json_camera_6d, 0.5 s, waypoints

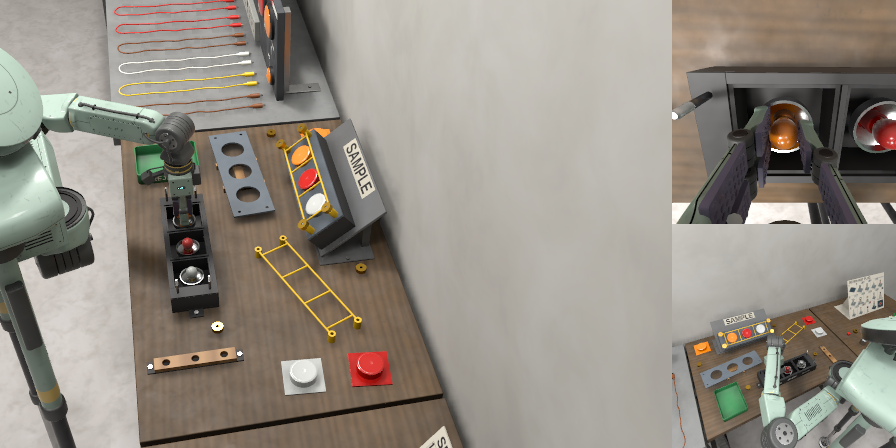R -365 -24 1961, -5 72 69, 22 69 -69, 24. Base. Camera 1423, 6 -72 -70
{"arm": {"position": [-0.365, -0.024, 1.961], "rotation": [0.973, -0.117, 0.197, 0.222, 0.685, -0.694], "gripper": 0.024}, "base": [0.000, 0.000, 0.000]}

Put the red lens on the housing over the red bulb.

{"arm": {"position": [-0.365, -0.028, 1.958], "rotation": [0.973, -0.115, 0.200, 0.223, 0.685, -0.693], "gripper": 0.035}, "base": [0.000, 0.000, 0.000]}
